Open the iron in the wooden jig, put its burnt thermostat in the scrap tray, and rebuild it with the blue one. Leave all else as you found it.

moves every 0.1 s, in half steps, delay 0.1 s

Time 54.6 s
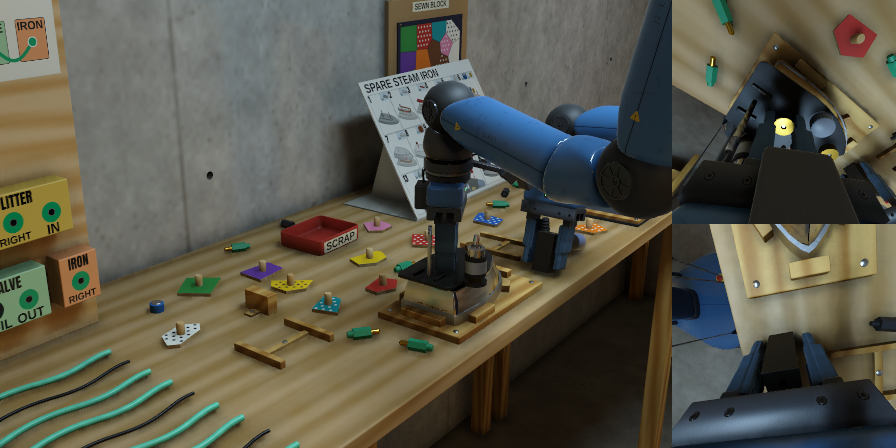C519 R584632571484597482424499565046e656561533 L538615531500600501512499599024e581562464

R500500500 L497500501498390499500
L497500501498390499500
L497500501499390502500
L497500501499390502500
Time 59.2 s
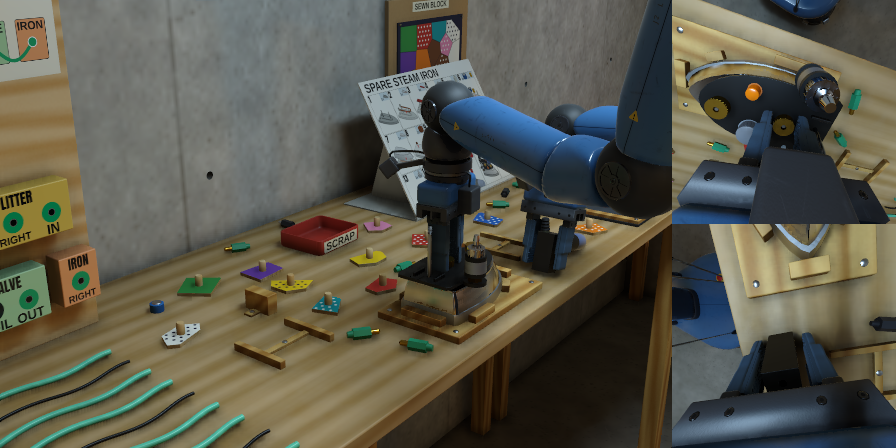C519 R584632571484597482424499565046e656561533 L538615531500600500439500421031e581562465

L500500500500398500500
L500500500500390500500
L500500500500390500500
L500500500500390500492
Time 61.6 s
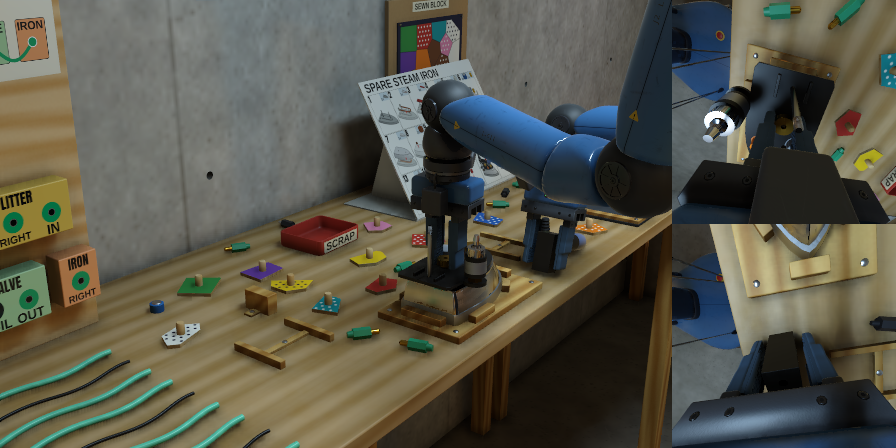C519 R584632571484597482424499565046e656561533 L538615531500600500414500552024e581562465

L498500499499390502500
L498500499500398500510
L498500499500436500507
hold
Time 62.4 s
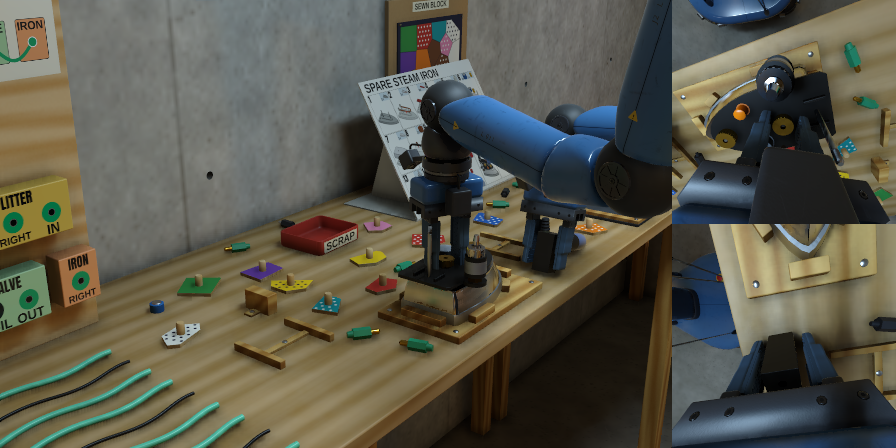C519 R584632571484597482424499565046e656561533 L537615531500600500407500463034e581562465

hold
hold
hold
L500500500500544500500
L500500500500588500500
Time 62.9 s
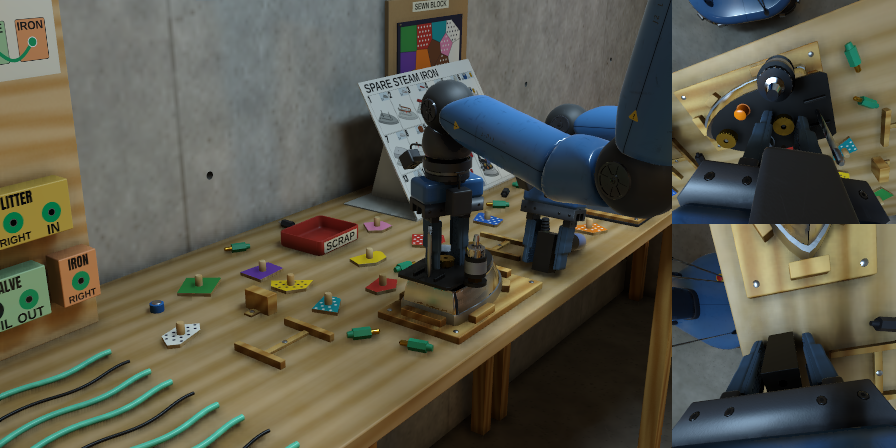C519 R584632571484597482424499565046e656561533 L538615531500600500405500468031e581562465

L500498500500602500500
L501498498500602500500
L501500498500602500500
L501500498500602500500
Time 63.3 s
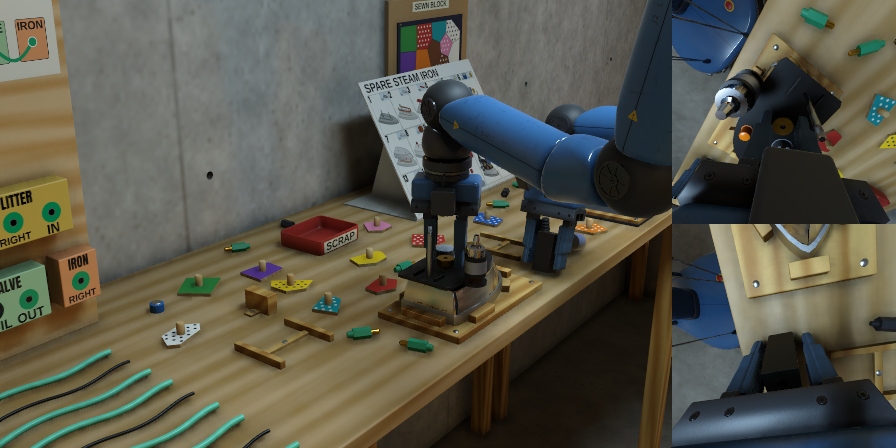C519 R584632571484597482424499565046e656561533 L538615531500600500406500533031e581562465

L500500500500602500500
L500500500500602500500
L500498500500604500500
L500498500500604500500
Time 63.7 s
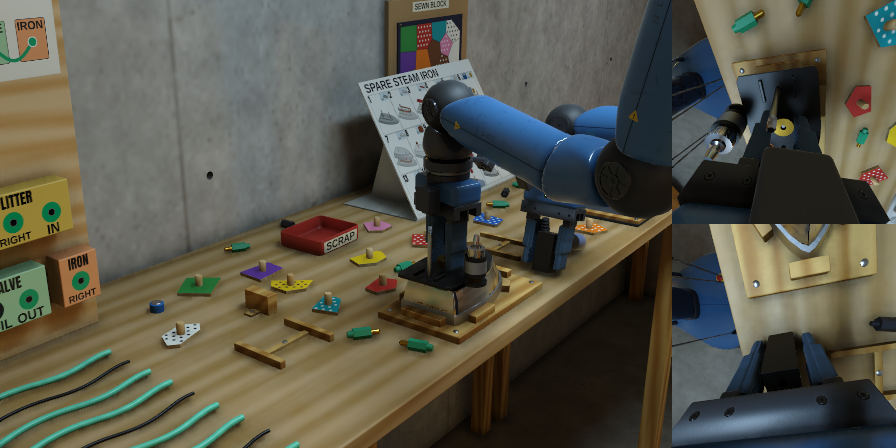C519 R584632571484597482424499565046e656561533 L538615531500600500456500590031e581562465

L500500500500602500500
L500500500500602500500
L500500500498602499500
L500500500498602499500
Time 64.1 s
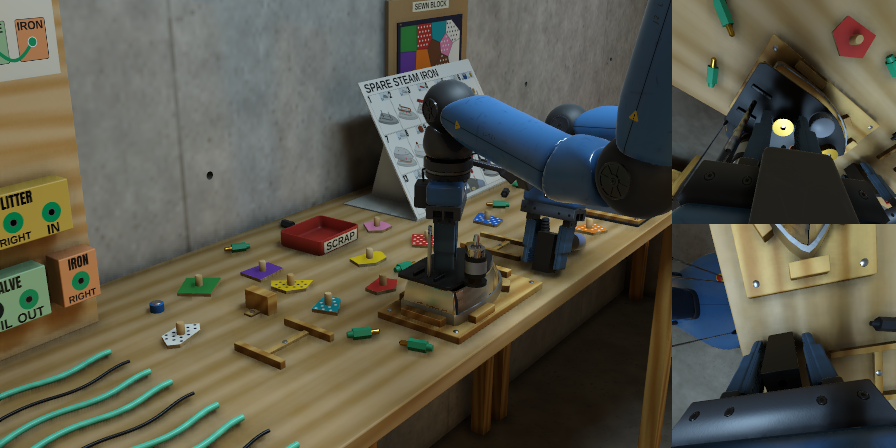C519 R584632571484597482424499565046e656561533 L538615531499600500533500595031e581562465

L500500500501602498500
L501500498501604498500
L501498498500604500500
L500498500500602500500
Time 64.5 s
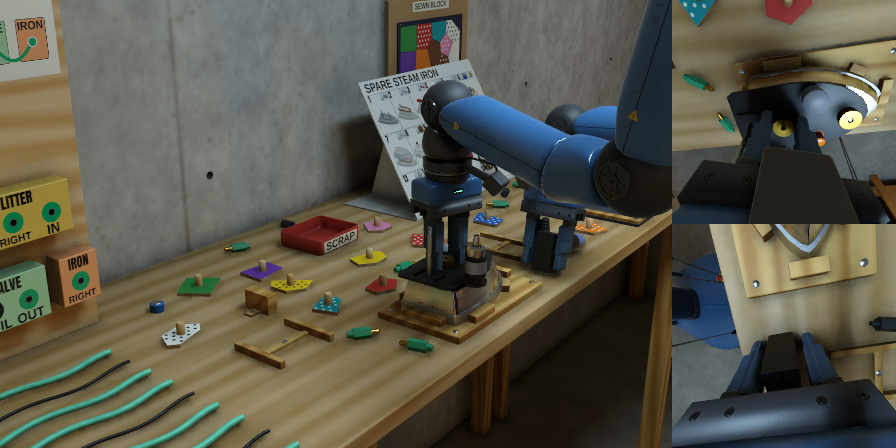C519 R584632571484597482424499565046e656561533 L538615531500600500590500544031e581562465

L500500500500602500500
L500500500500604500500
L500500500500604500500
L500498500500602500500
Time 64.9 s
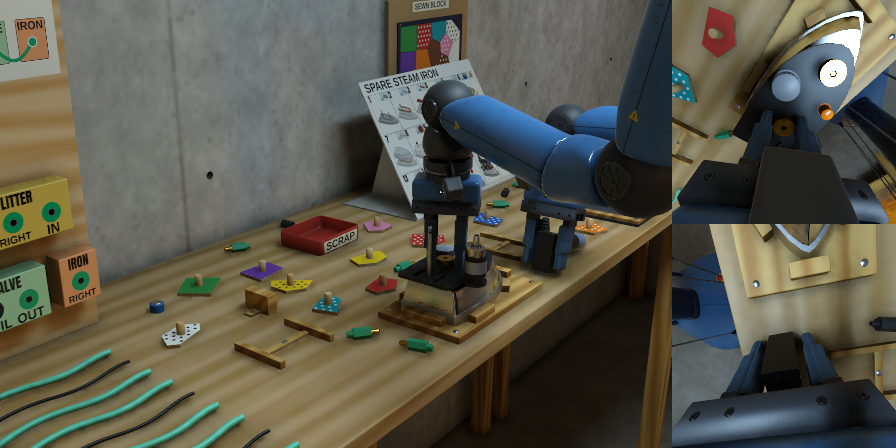C519 R584632571484597482424499565046e656561533 L538615531500600500595500468031e581562465

L500498500500602500500
L500500500500602500500
L500500500500602500500
L500500500501602498500
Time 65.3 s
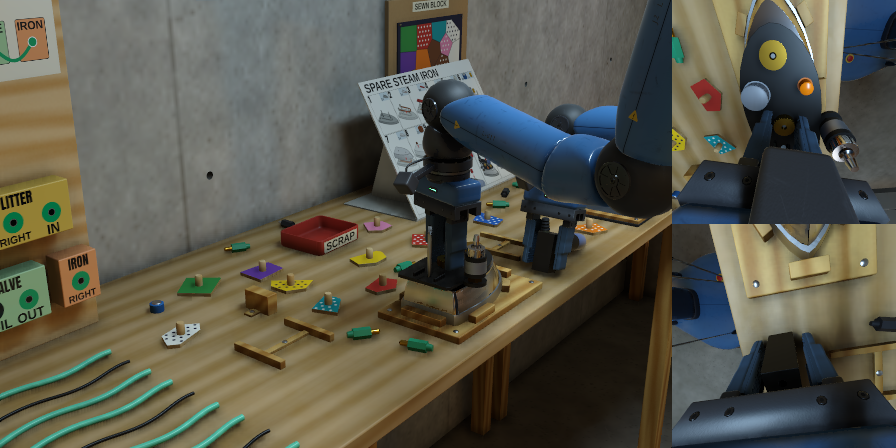C519 R584632571484597482424499565046e656561533 L537615531500600500544500410031e581562465

L500500500501604498500
L500500500500602500486
L501498498500602500500
L501498498500588500500
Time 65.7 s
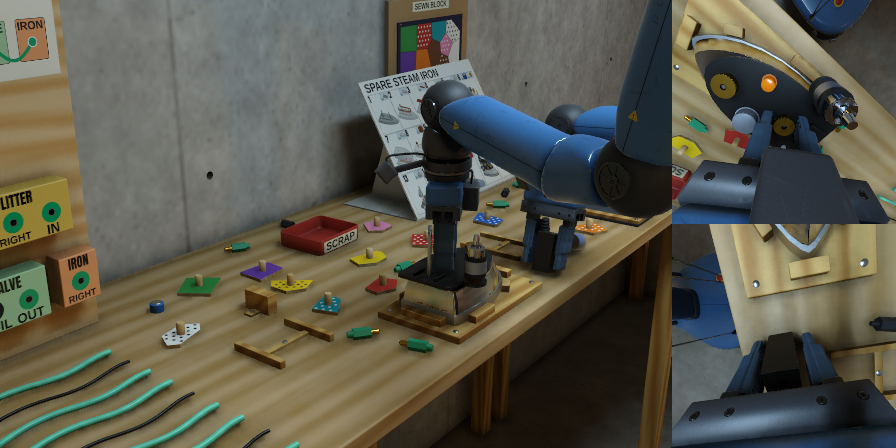C519 R584632571484597482424499565046e656561533 L537615531500600500469500405031e581562465

L500500500500514500500
L500500500500434500500
L500500500500396500492
L500500500500390500500
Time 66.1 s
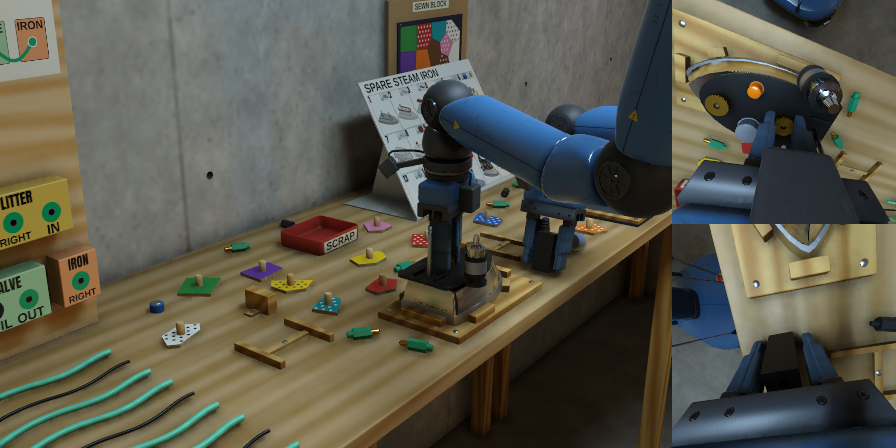C519 R584632571484597482424499565046e656561533 L538615531500600500457500410023e581562465

L500500500499390502500
L500500500499390502500
L500500500500390500500
L500500500500390500500
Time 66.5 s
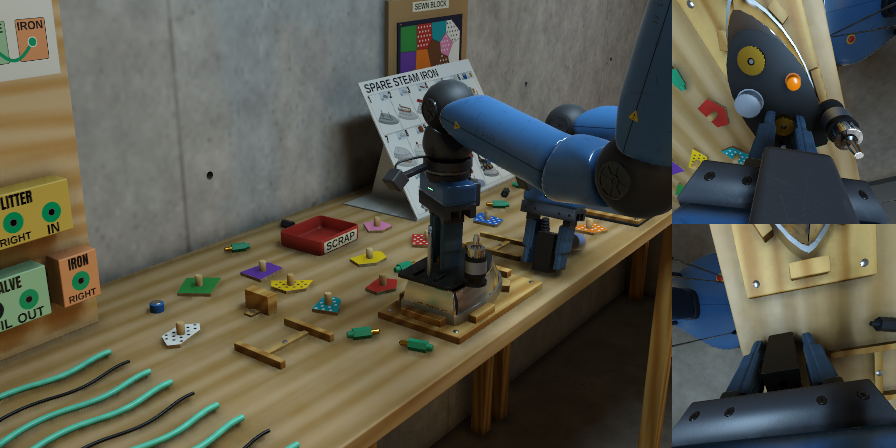C519 R584632571484597482424499565046e656561533 L537615531500600500539500408023e581562465

L500500500500390500500
L500500500500388500500
L499500502500388500500
L499500502499390502500
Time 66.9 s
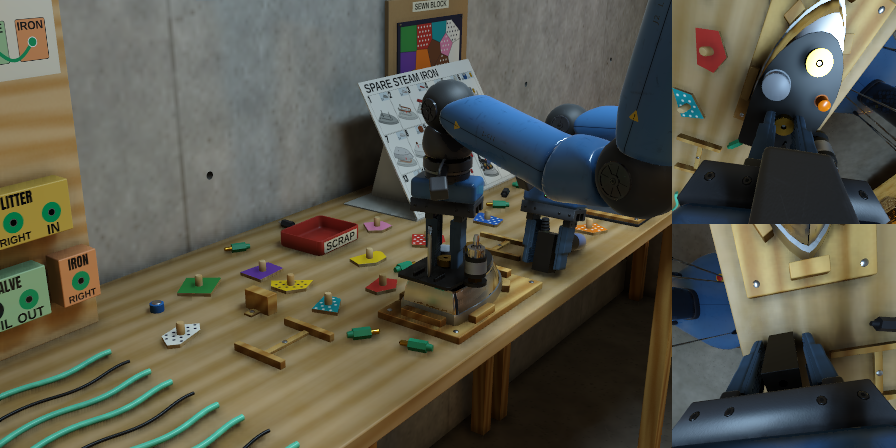C519 R584632571484597482424499565046e656561533 L538615531500600500594500467023e581562465

L499500502499390502500
L499500502500390500500
L499500502500390500500
L499500502499390502500
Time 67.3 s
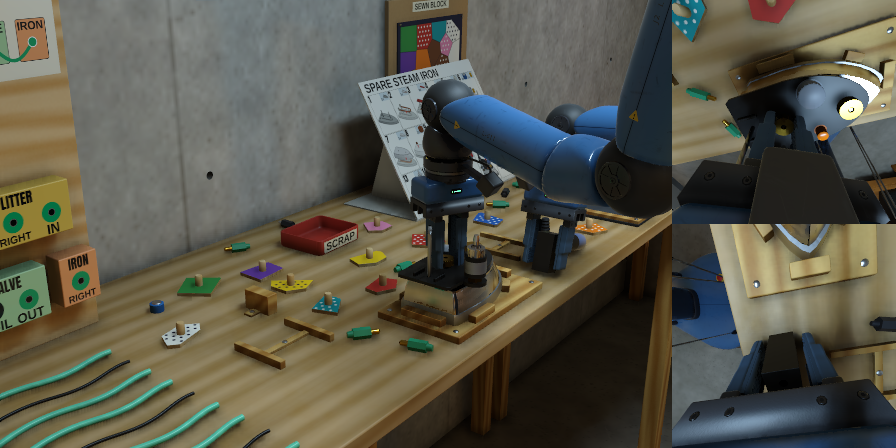C519 R584632571484597482424499565046e656561533 L538615531500600500588500548023e581562465

L499500502499390502500
L499500502499390502500
L497500501499388502500
L497500501499390502500
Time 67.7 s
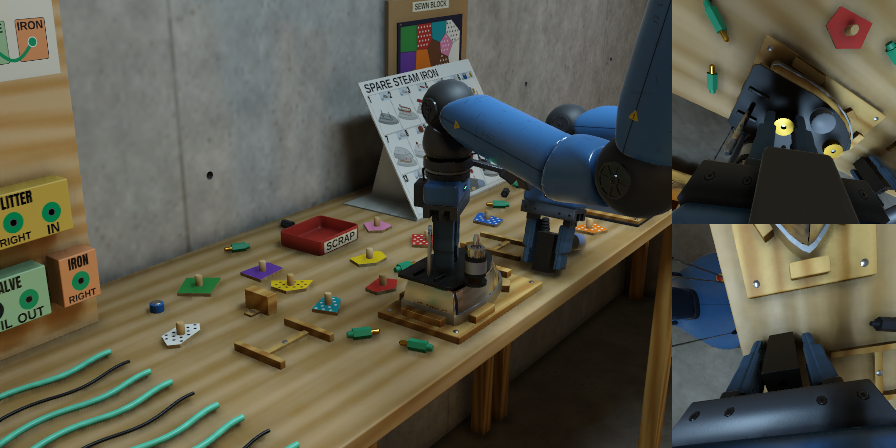C519 R584632571484597482424499565046e656561533 L538615531500600500523500597023e581562465

L497500501499390502500
L497500501499390502500
L498500499500388500500
L498500499500390500500
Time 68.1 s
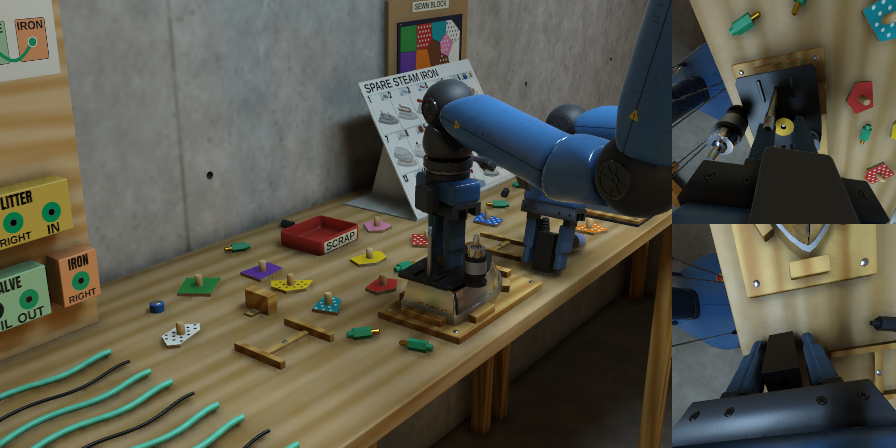C519 R584632571484597482424499565046e656561533 L538614531500600500443500582023e581562465

L498500499499390502500
L498500499499390502500
L498500499499390502500
L498500499499396502510
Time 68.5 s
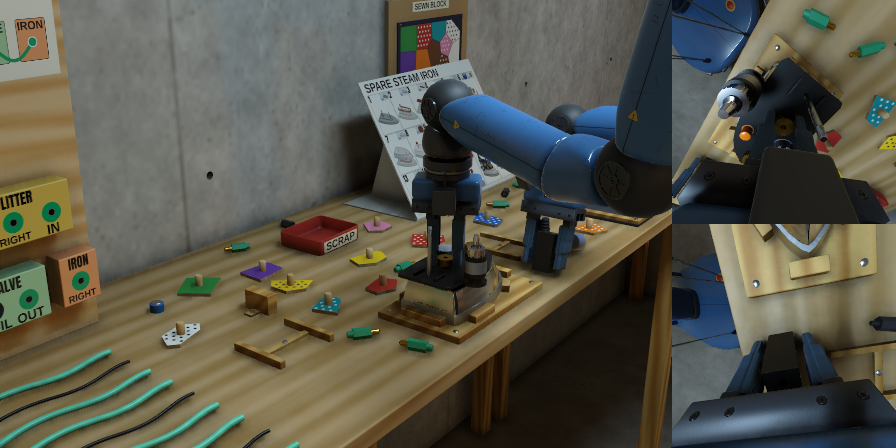C519 R584632571484597482424499565046e656561533 L538614531500600500401500513023e581562465

L500500500499436502508
L500500500499478502500
hold
hold
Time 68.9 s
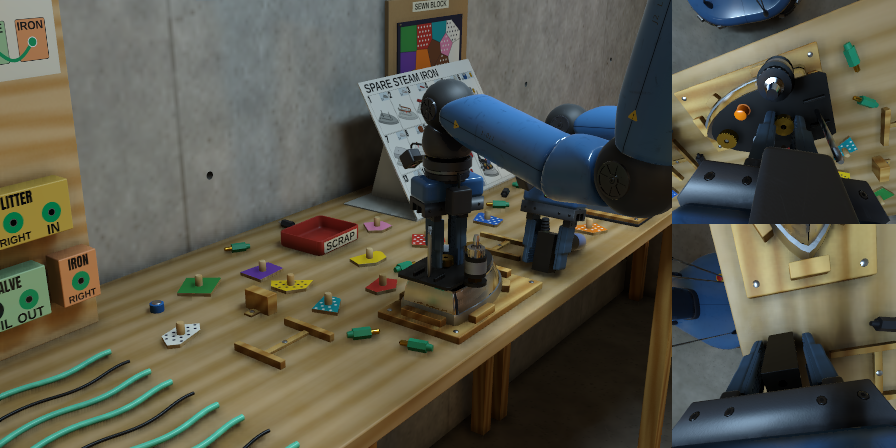C519 R584632571484597482424499565046e656561533 L538614531500600500407500464024e581562465

hold
hold
hold
L500498500501546498500
L500498500501592498500
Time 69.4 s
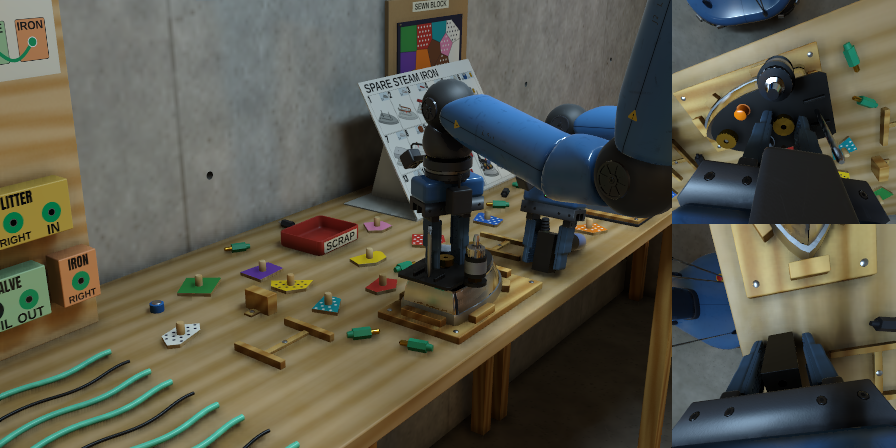C519 R584632571484597482424499565046e656561533 L538614531500600500407500464031e581562465

L498500499500608500500
L500500500500610500500
L501500498501612498500
L501500498501610498500
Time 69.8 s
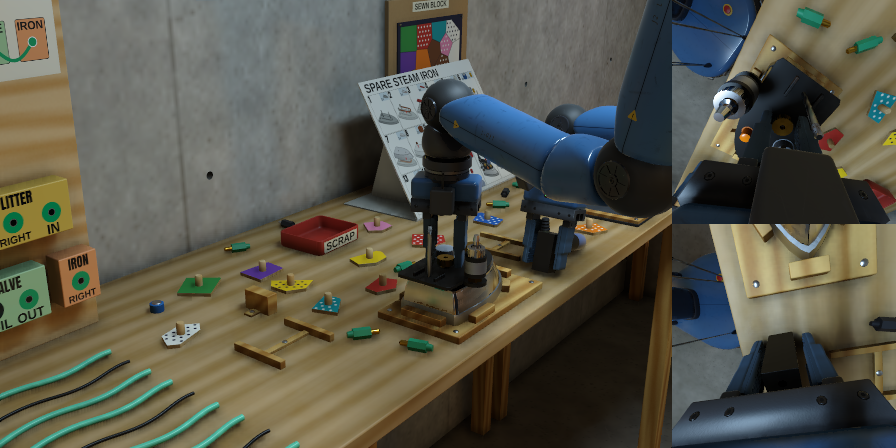C519 R584632571484597482424499565046e656561533 L537614531500600500408500538031e581562465

L500500500500610500500
L500498500500610500500
L500498500501610498500
L500500500501610498500
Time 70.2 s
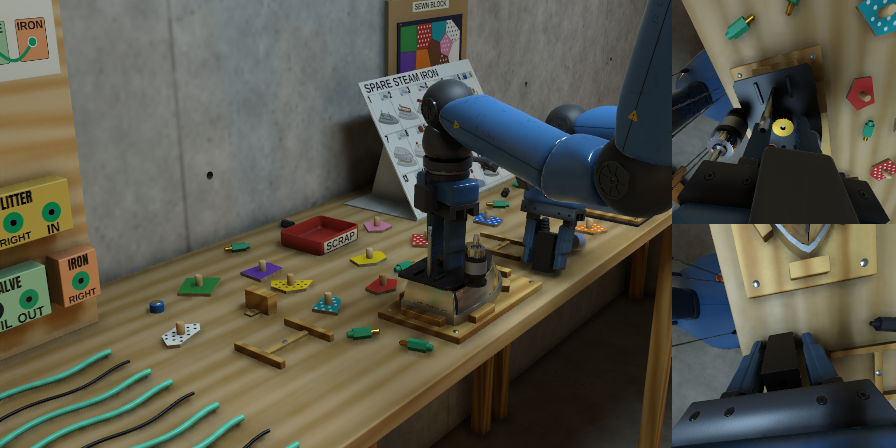C519 R584632571484597482424499565046e656561533 L537614531500600500467500594031e581562465

L500500500500610500500
L500500500500610500500
L500500500500610500500
L500500500500610500500
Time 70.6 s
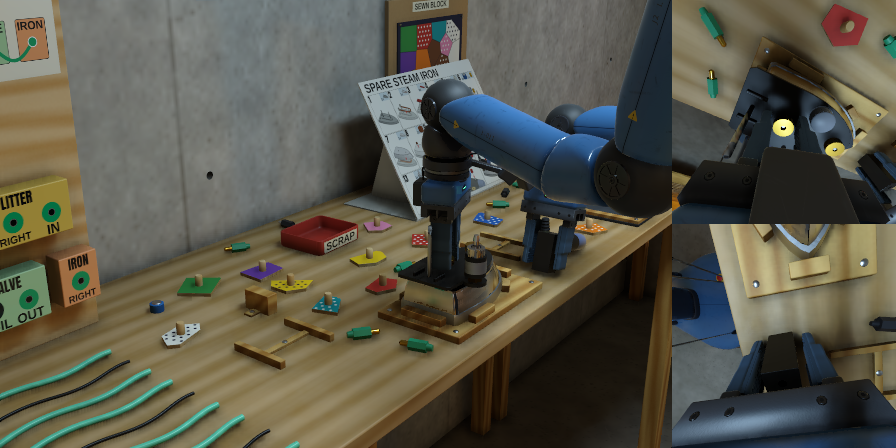C519 R584632571484597482424499565046e656561533 L537614531500600500548500588031e581562465

L501500498501610498500
L501500498501610498500
L500498500500610500500
L500498500500610500500
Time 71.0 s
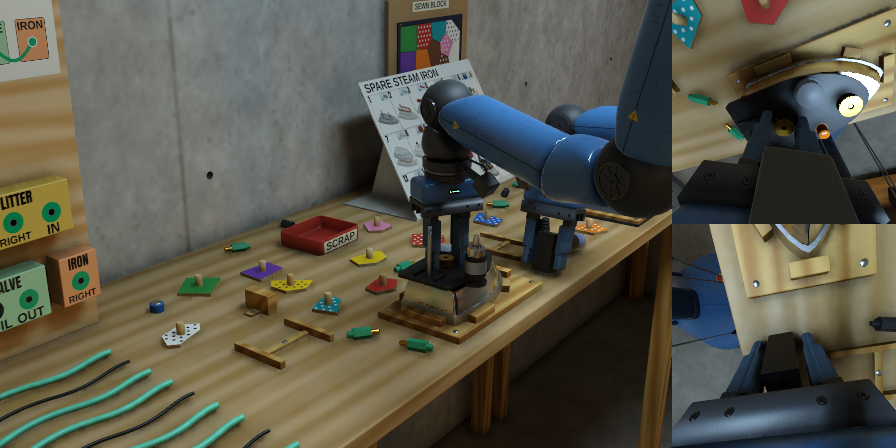C519 R584632571484597482424499565046e656561533 L538615531500600500597500523031e581562465

L500500500500610500500
L500500500500610500500
L500500500500610500500
L500498500501608498500
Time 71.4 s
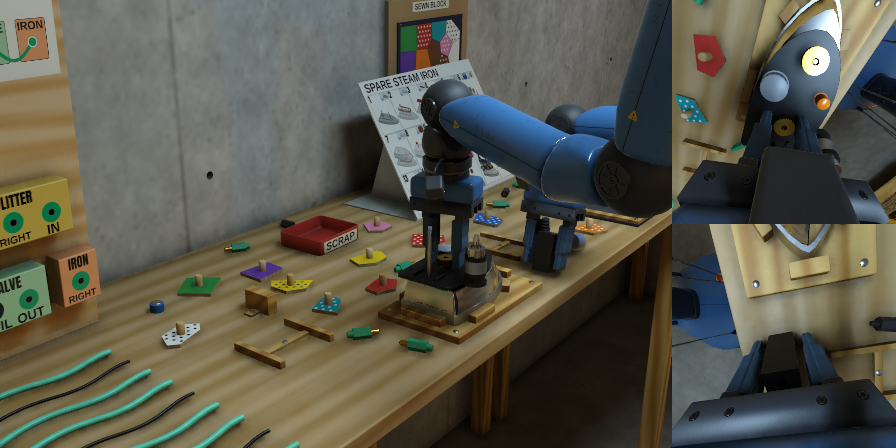C519 R584632571484597482424499565046e656561533 L537615531500600500582500443031e581562465

L500498500501608498500
L500500500502610501500
L500500500502612501500
L501500498500612500486
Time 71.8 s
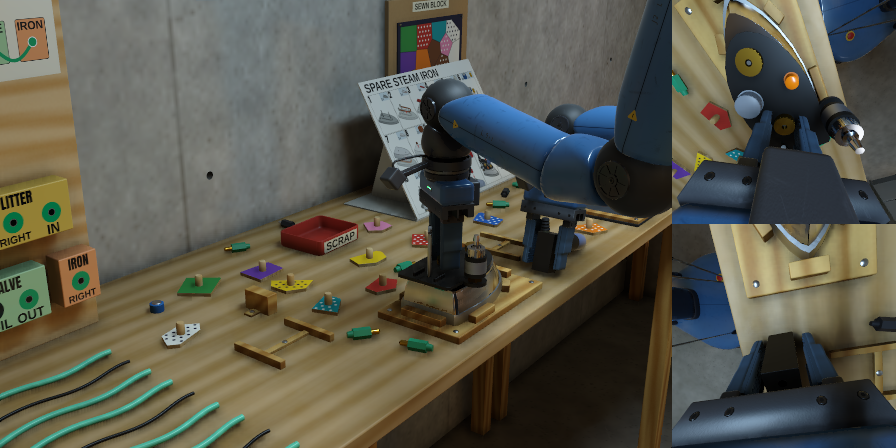C519 R584632571484597482424499565046e656561533 L537614531500600500514500401031e581562465

L500498500500610500500
L500500500500594500500
L500500500500516500500
L500500500500434500500
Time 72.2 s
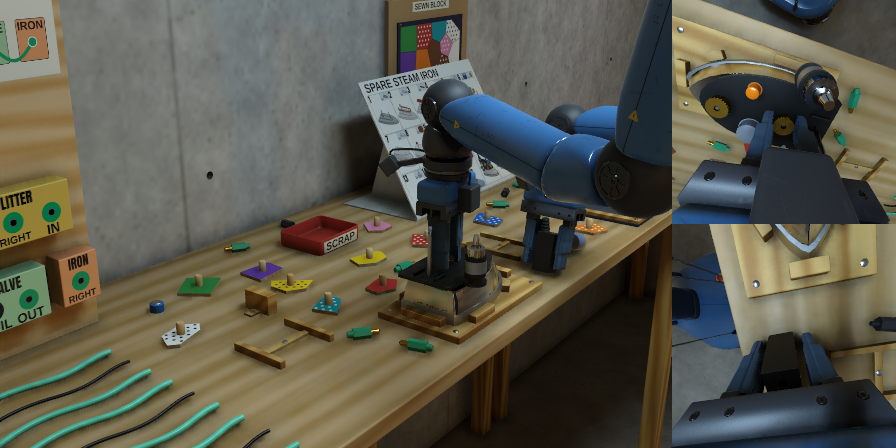C519 R584632571484597482424499565046e656561533 L537614531500600500438500421023e581562465

L500500500500396500500
L500500500500390500493
L500500500500390500504
L500500500500390500500
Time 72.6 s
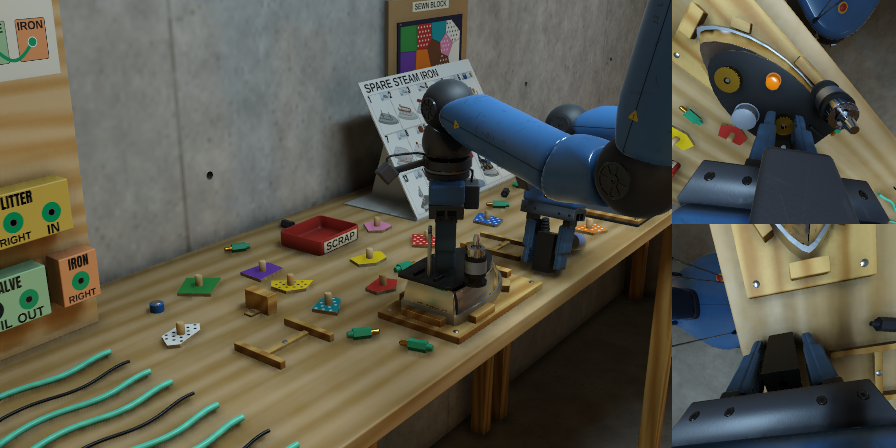C519 R584632571484597482424499565046e656561533 L537614531500600500498500400022e581562465

L500500500500390500500
L502500501500390500500
L502500501500390500500
L501500503500390500500
